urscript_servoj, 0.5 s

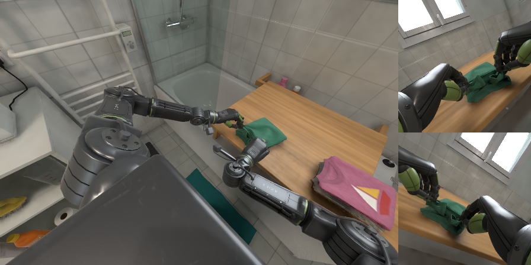R joints 56 -2 -102 91 -21 -96 110, 481 118 809, 65 9 -75, 76 -12 64, 0, tips 12 50 120, 21 54 125, 3 56 126, -12 49 121, -27 51 109. L joints 43 66 -75 99 62 10 16, 521 226 810, 43 -47 -77, -72 33 -61, 0, tips 16 -50 120, 21 -56 126, 4 -53 124, -13 -50 122, -27 -52 110. Torso joints 366. Base. Head 45 52. Camera 75 56 1327, 43 43 -79, 71 -71 0
servoj([0.9824, -0.0264, -1.7884, 1.5854, -0.3630, -1.6842, 1.9115]) # right
rq_move(255) # right
set_thumb([0.012, 0.050, 0.120]) # right
set_index([0.021, 0.054, 0.125]) # right
set_middle([0.003, 0.056, 0.126]) # right
set_ring([-0.012, 0.049, 0.121]) # right
set_little([-0.027, 0.051, 0.109]) # right
servoj([0.7529, 1.1560, -1.3031, 1.7323, 1.0769, 0.1758, 0.2802]) # left
rq_move(255) # left
set_thumb([0.016, -0.050, 0.120]) # left
set_index([0.021, -0.056, 0.126]) # left
set_middle([0.004, -0.053, 0.124]) # left
set_ring([-0.013, -0.050, 0.122]) # left
set_little([-0.027, -0.052, 0.110]) # left
set_torso([0.366])
set_base([0.000, 0.000, 0.0000])
set_head([0.7861, 0.9084])

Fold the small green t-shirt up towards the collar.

servoj([0.9018, -0.0466, -1.7844, 1.5145, -0.5177, -1.6922, 1.8838]) # right
set_thumb([0.017, 0.056, 0.117]) # right
set_index([0.020, 0.045, 0.122]) # right
set_middle([0.004, 0.050, 0.122]) # right
set_ring([-0.012, 0.049, 0.122]) # right
servoj([0.6884, 1.1270, -1.2973, 1.6786, 1.0547, 0.3347, 0.2432]) # left
set_thumb([0.016, -0.056, 0.118]) # left
set_index([0.020, -0.046, 0.122]) # left
set_middle([0.005, -0.050, 0.123]) # left
set_base([0.000, 0.000, 0.0004])
